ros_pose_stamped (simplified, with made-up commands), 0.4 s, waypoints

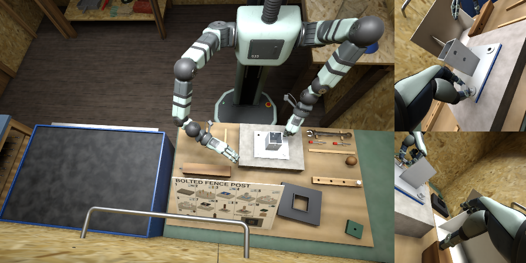R 590 -134 145, 31 53 -79, 39 69 62, 81, tips 13 -10 103, 18 89 104, 3 90 105, -11 90 102. L 452 128 113, 8 -3 -100, -92 39 -8, 4, tips 13 -29 104, 13 -53 105, 5 -38 53, -9 -36 47. Base. Camera 889 -161 1136, -38 -12 -92, -10 99 -9
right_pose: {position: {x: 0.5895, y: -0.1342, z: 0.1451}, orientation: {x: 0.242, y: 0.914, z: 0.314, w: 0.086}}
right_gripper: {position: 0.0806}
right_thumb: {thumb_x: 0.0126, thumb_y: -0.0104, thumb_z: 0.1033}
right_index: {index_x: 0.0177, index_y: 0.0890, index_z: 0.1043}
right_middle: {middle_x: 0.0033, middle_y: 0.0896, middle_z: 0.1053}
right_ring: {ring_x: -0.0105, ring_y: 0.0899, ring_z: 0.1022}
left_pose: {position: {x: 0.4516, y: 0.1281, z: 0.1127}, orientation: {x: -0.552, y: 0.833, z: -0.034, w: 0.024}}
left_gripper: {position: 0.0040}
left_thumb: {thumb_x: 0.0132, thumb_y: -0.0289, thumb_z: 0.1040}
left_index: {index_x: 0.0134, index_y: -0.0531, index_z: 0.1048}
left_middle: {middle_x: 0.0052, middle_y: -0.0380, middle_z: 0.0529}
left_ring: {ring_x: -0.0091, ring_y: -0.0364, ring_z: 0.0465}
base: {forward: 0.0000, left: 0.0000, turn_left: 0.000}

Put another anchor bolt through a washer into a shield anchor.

right_pose: {position: {x: 0.5894, y: -0.1347, z: 0.1451}, orientation: {x: 0.242, y: 0.914, z: 0.315, w: 0.086}}
right_thumb: {thumb_x: 0.0125, thumb_y: -0.0103, thumb_z: 0.1033}
right_ring: {ring_x: -0.0106, ring_y: 0.0899, ring_z: 0.1022}
left_pose: {position: {x: 0.4553, y: 0.1256, z: 0.1116}, orientation: {x: -0.552, y: 0.834, z: 0.000, w: -0.002}}
left_gripper: {position: 0.0000}
left_thumb: {thumb_x: 0.0147, thumb_y: -0.0438, thumb_z: 0.0985}
left_index: {index_x: 0.0153, index_y: -0.0396, index_z: 0.1004}
left_middle: {middle_x: 0.0052, middle_y: -0.0375, middle_z: 0.0536}
left_ring: {ring_x: -0.0091, ring_y: -0.0364, ring_z: 0.0464}
base: {forward: 0.0000, left: -0.0001, turn_left: 0.000}
